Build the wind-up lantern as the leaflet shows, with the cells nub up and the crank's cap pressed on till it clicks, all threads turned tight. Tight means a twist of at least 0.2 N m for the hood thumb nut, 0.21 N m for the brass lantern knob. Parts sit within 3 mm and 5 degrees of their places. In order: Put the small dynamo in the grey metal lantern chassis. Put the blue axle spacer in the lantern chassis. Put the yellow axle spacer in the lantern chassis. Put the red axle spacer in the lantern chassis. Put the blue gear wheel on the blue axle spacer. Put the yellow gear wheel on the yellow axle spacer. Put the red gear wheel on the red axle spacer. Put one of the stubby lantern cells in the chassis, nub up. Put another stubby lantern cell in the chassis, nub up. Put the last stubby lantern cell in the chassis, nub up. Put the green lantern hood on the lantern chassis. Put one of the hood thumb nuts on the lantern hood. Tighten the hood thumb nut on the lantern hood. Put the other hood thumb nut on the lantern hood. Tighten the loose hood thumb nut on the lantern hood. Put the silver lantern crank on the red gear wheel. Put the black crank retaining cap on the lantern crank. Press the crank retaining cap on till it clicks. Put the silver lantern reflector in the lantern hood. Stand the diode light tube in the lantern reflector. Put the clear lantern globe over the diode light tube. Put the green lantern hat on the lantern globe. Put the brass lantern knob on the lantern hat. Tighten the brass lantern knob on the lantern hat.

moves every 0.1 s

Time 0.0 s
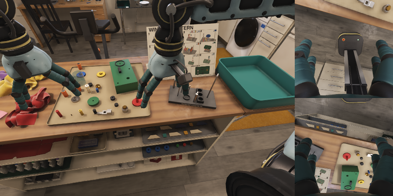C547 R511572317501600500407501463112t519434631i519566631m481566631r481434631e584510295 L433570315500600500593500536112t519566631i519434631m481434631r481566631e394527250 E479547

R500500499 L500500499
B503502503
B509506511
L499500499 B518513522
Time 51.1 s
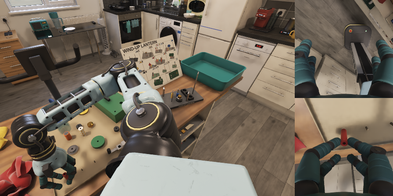C541 R429629291510598482589500546009t518488632i519514632m481513631r481486631e481566350 L423572179500600500512500599112t519566631i519434631m481434631r481566631e454538111 E417541

Ri500500499m500496500r500504500
Rt500499499i500500499m500495500r500504500
Rm500494500r500505500
Rm500495500r500505500
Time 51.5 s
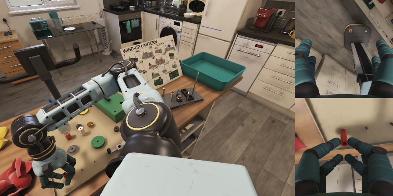C541 R429629291510598482589500546011t518487631i519514631m481508631r481491631e481566350 L423572179500600500512500599112t519566631i519434631m481434631r481566631e454538111 E417541

Rm500496500r500505500
Rt500503499i500495498m500496498r500503498
Rt500507498i500489496m500490495r500509495
Rt500510496i500484493m500485491r500514492
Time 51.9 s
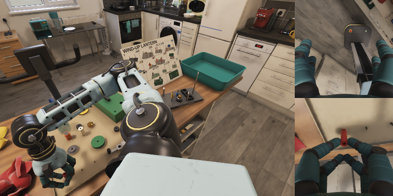C541 R429629291510598482589500546008t518488631i519513630m481506631r481493631e481566350 L423572179500600500512500599112t519566631i519434631m481434631r481566631e454538111 E417541

Rm500485492
Rt500510496i500485494m500485492r500515493
hold
hold
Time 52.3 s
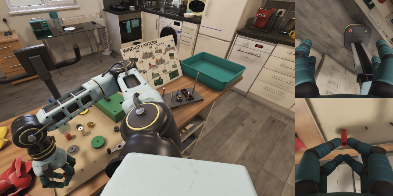C541 R429629291509598482589500546007t518489630i519512630m481505630r481494630e481566350 L423572179500600500512500599112t519566631i519434631m481434631r481566631e454538111 E417541

hold
hold
R502486501
R503471503
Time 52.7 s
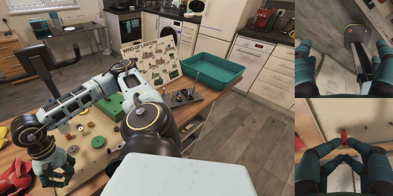C541 R430627291509598482589500546007t518489630i519512631m481505630r481494630e482566350 L424572179500600500512500599112t519566631i519434631m481434631r481566631e454538111 E417541

R510457514500501500500
R519452527500502500500
R530454543500503500500
R539460555500504499500
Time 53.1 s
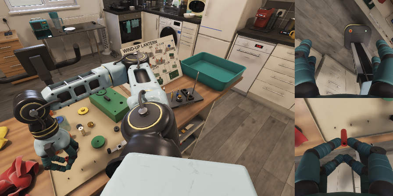C541 R435613300508598482590501544007t518489630i519512631m481505630r481494630e491560353 L424572179500600500512500599112t519566631i519434631m481434631r481566631e454538111 E417541

R547469562500505499500
R551475565500506499500
R554481565500506499500
R556485565500506499500e580483477
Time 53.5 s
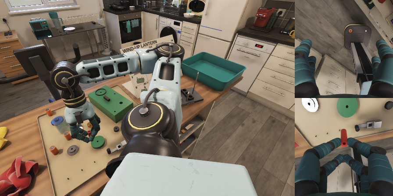C541 R451605320507598481592501538007t518489630i519512631m481505630r481494630e517552352 L423572178500600500512500599112t519566631i519434631m481434631r481566631e453538111 E417541

R558488564501505499500e574487471
R560490563501505499500e566490467
R562492562501506499500e557493465
R564494561500506499500e551495464
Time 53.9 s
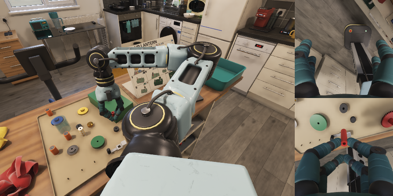C541 R467602338506598481594501533007t518489630i519512631m481505630r481494630e539549342 L423572179500600500512500599112t519566631i519434631m481434631r481566631e453538111 E417541

R565495560500506499500e542497466
R566496559501506499500e533496469
R567498557501506499500e527496472
R568499556501506499500e521499477
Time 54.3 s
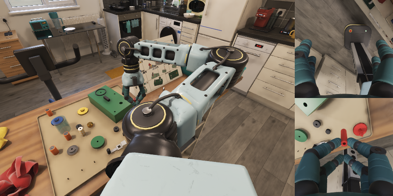C541 R489601359504598480597501526007t518489630i519512631m481505630r481494630e551548332 L423572179500600500512500599112t519566631i519434631m481434631r481566631e453538111 E417541

R570500554501506499500
R571500553501505499500
R572502551501505499500
R572503550501505499500
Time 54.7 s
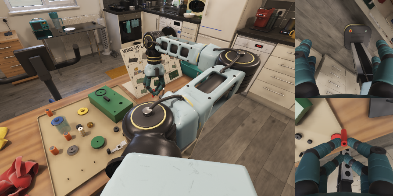C541 R511601376503598479598501520007t518489630i519512631m481505630r481494630e556548327 L423572179500600500512500599112t519566631i519434631m481434631r481566631e453538111 E417541

R571505546502506499500e501502499
R566506541502505499500e498503503
R555508532502504498500e497506505
R542510522501503498500e497504504
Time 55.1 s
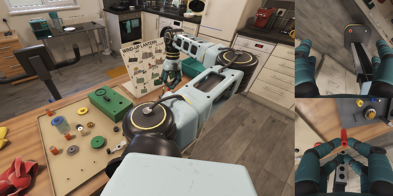C541 R530603388502598480599501514007t518489630i519512631m481505630r481494630e555548327 L423572179500600500512500599112t519566631i519434631m481434631r481566631e453538111 E417541

R526508513
hold
R505501502
hold
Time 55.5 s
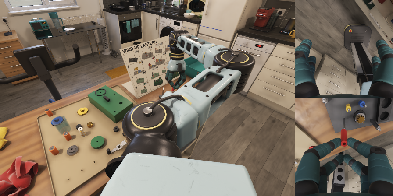C541 R535605390502598480599500513007t518489630i519512631m481505630r481494630e555549328 L423572179500600500512500599112t519566631i519434631m481434631r481566631e453538111 E417541

hold
hold
R500502500500500498500
R500504500500500497500
R500505500
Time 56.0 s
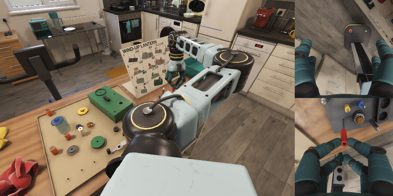C541 R535606391505598480599498513007t518489630i519512631m481505630r481494630e554549329 L423572179500600500512500599112t519566631i519434631m481434631r481566631e453538111 E417541

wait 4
R500499499
hold
R499499499
hold
hold
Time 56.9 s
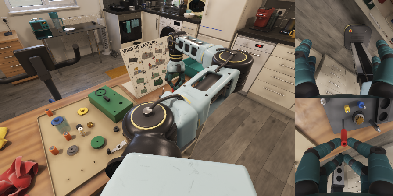C541 R535606391505598480599497513007t518489630i519512631m481505630r481494630e554549329 L423572179500600500512500599112t519566631i519434631m481434631r481566631e453538111 E417541

R500499498
hold
hold
R500499499
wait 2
R501501499
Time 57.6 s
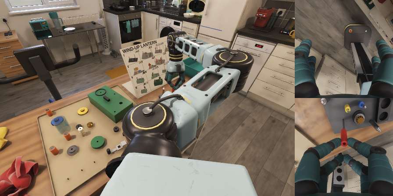C541 R535606391505598480599497513007t518489630i519512631m481505630r481494630e554549329 L423572179500600500512500599112t519566631i519434631m481434631r481566631e453538111 E417541

R501503499
R501504499
R500505499
R500504499
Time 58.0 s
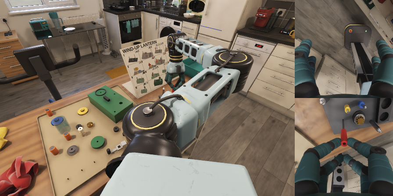C541 R535608391505598480599497513007t518489630i519512631m481505630r481494630e554549329 L423572179500600500512500599112t519566631i519434631m481434631r481566631e453538111 E417541

hold
hold
hold
hold
R500513499
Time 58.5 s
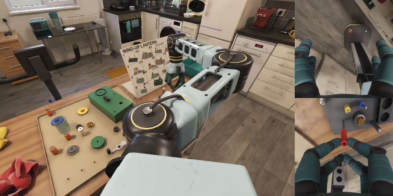C541 R535608391505598480599497513007t518489630i519512631m481505630r481494630e554550329 L423572179500600500512500599112t519566631i519434631m481434631r481566631e453538111 E417541

R500527499
R500539499
R501541500
R501536500e498515504
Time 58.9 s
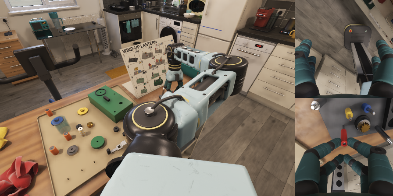C541 R535620391505598480599497513007t518489630i519512631m481505630r481494630e554553330 L423572179500600500512500599112t519566631i519434631m481434631r481566631e453538111 E417541

R500527500
R500516499
hold
hold
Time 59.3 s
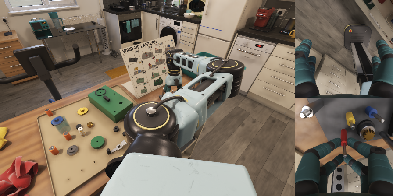C541 R535626391505598480599497513007t518489630i519512631m481505630r481494630e553556330 L423572179500600500512500599112t519566631i519434631m481434631r481566631e453538111 E417541

hold
hold
Rt500505498i500492497m500492496r500507496
Rt500501500i500501500m500501500r500501500
Rt500498500i500502500m500502500r500498500
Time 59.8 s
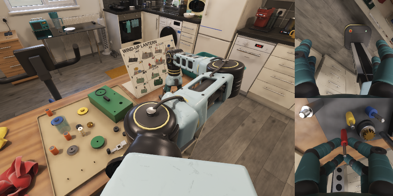C541 R535626391505598480599497513009t518489631i519514631m481506631r481493631e553556330 L423572179500600500512500599112t519566631i519434631m481434631r481566631e453538111 E417541

Rt500496500i500504500m500504500r500496500
Rt500493500i500506500m500510500r500490500
Rt500494500m500510500
Rt500497500i500501500r500493500
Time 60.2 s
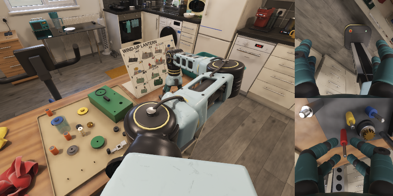C541 R535626391505598480599497513021t518482631i519519631m481515631r481485631e553556330 L423572179500600500512500599112t519566631i519434631m481434631r481566631e453538111 E417541

hold
R500491499t500496500i500503500m500506500r500494500
R500477499
R496465498500501500500
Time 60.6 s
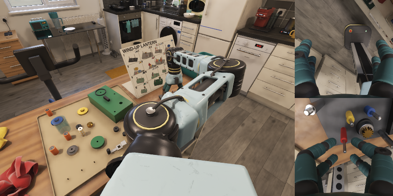C541 R535622391505598480599497513027t518478631i519521631m481521631r481479631e554555330 L423572178500600500512500599112t519566631i519434631m481434631r481566631e453538111 E417541

R488460496500504500500m500502500r500498500
R471463493500510500500e499490500
R452468489499518500500m500501500e496493503
R435475485499524500500e493496507
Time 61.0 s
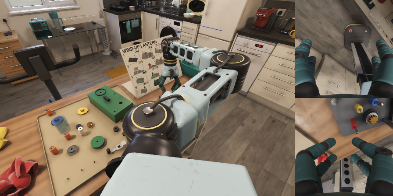C541 R528612390504598480600497505028t518478631i519522631m481522631r481478631e554551330 L423572179500600500512500599112t519566631i519434631m481434631r481566631e453538111 E417541

R424480483499528501500e489498512
R418485482499530501500e485500516
R416489482500531501500e482500518
R416492481500531501500e479502520
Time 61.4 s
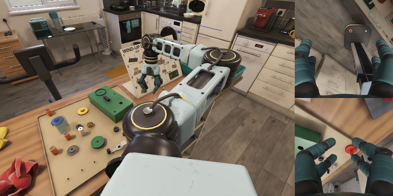C541 R500606384497598480595497469028t518478631i519522631m481523631r481478631e550550334 L423572179500600500512500599112t519566631i519434631m481434631r481566631e453538111 E417541

R416494481500531501500e475502522
R415495481500531502500e472504523
R415497482500531502500
R415498482500531502500
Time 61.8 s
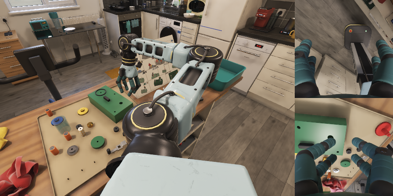C541 R473605379490598483580498440028t518478631i519522631m481523631r481478631e541551341 L423572179500600500512500599112t519566631i519434631m481434631r481566631e453538111 E417541

R415500483500532502500
R415501483500532502500
R415502483500532502500
R415504483500532501500
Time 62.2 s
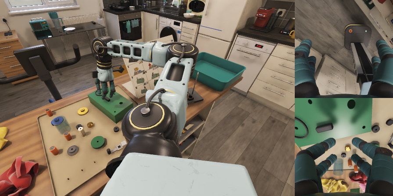C541 R446606374485598488554498416028t518478631i519522631m481523631r481478631e527551349 L423572179500600500512500599112t519566631i519434631m481434631r481566631e453538111 E417541

R415505482500532501500
R415508482501532501500
R415510483501532501500
R416513483501533502500
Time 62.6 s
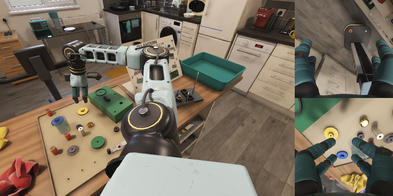C541 R419608370482598494523498403028t518478631i519522631m481523631r481478631e506555354 L423572179500600500512500599112t519566631i519434631m481434631r481566631e453538111 E417541

R416516483501533502500
R418521483502532501500e422514487
R421527484502531501500e421513479
R430533486502527501500e428512474
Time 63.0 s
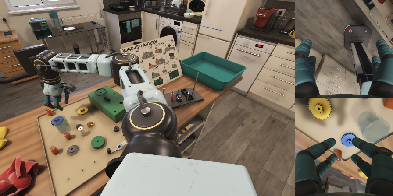C541 R397614366481598500492498400028t518478631i519522631m481523631r481478631e482560351 L423572178500600500512500599112t519566631i519434631m481434631r481566631e454538111 E417541

R443538488502522501500e440516471
R461539491502516501500
R478534494502510501500
R490525497
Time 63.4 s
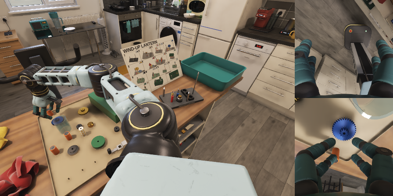C541 R381627363482598505471500404028t518478631i519522631m481523631r481478631e466565343 L424572178500600500512500599112t519566631i519434631m481434631r481566631e454538111 E417541

hold
hold
hold
hold
hold
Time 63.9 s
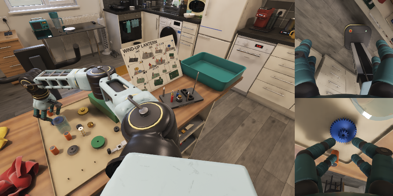C541 R380630363481598506470500405028t518478631i519522631m481523631r481478631e465567342 L424572178500600500512500599112t519566631i519434631m481434631r481566631e454538111 E417541

hold
hold
R502499500
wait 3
R502508499
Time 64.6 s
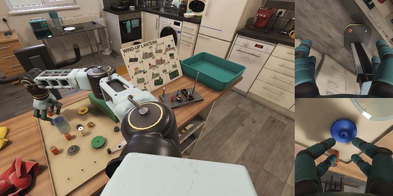C541 R380630363481598506470500405028t518478631i519522631m481523631r481478631e465567342 L424572178500600500512500599112t519566631i519434631m481434631r481566631e454538111 E417541

R503516499500500501500t500504500i500495500m500495500r500505500
R503516499
R502510499t500504500i500495500
Rt500504500i500495500m500495500r500505500
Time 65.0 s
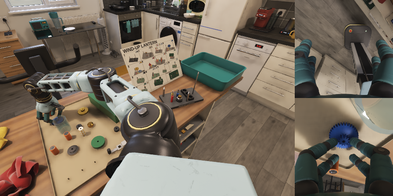C541 R381635363481598506470500405019t518482631i519517631m481518631r481482631e465568342 L424572178500600500512500599112t519566631i519434631m481434631r481566631e454538111 E417541

Rt500504500i500495500m500495500r500505500
Rt500504500i500495500
Rt500504500i500495500m500495500r500505500
Rt500499500i500499500m500495500r500505500
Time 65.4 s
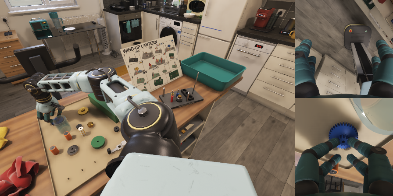C541 R381635363481598506470500405013t518485631i519514632m481513631r481488631e465568342 L424572179500600500512500599112t519566631i519434631m481434631r481566631e454538111 E417541

R501500500
Ri500500499m500495500r500505500
Rm500495500r500505500
Rm500495500r500505500
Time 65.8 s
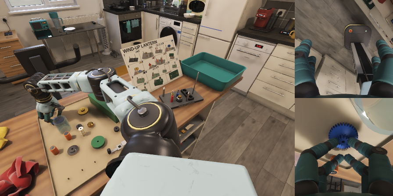C541 R381635363481598506470500405014t518484631i519514631m481507631r481493631e465568342 L424572179500600500512500599112t519566631i519434631m481434631r481566631e454538111 E417541

Rt500501499i500498499m500498499r500502499
Rt500505498i500491497m500493496r500507496
Rt500509497i500485494m500487493r500513493
Rt500510496i500484493m500486492r500514492
Ri500486494
Rt500509497i500486494
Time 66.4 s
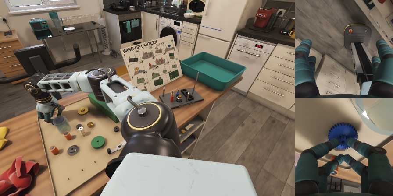C541 R381635363481598506470500405010t518486630i519512630m481506630r481495630e465568342 L424572178500600500512500599112t519566631i519434631m481434631r481566631e454538111 E417541

hold
hold
Rt500506498i500490496m500491496r500509496
Rt500503499i500495498m500495498r500504498
hold
Rm500495498r500505498
Ri500494498
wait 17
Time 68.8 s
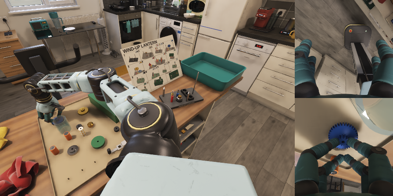C541 R381635363481598506470500405011t518485630i519513630m481506630r481494630e465568342 L424572178500600500512500599112t519566631i519434631m481434631r481566631e454538111 E417541

R504484501500501500500
R508469504500503500500
R522456512500508500500
R538453520500514500500i500493497m500494497r500506497
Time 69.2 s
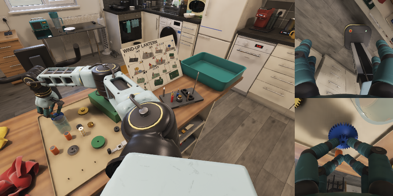C541 R384626365481598507466500406011t518485630i519513630m481506630r481494630e468566344 L424572178500600500512500599112t519566631i519434631m481434631r481566631e454538111 E417541

R554457528499520500500t500505499i500491497m500492497r500508497
R565464533499525500500t500506498i500489496m500491496r500510496
R572472535499527500500t500507498i500488496m500489495r500511495
R575478535499529499500t500508497i500487495m500488494r500512494
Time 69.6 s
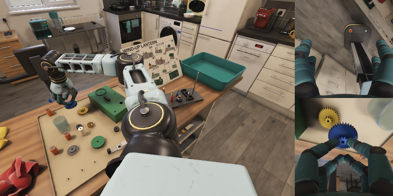C541 R404615376482598512443500418011t518485630i519512630m481506630r481494630e486560352 L424572178500600500512500599112t519566631i519434631m481434631r481566631e454538111 E417541

R577483534499529499500t500510496i500486494m500486493r500514493
R579486533499530499500
R581488531500530499500i500485494
R582490530500530499500
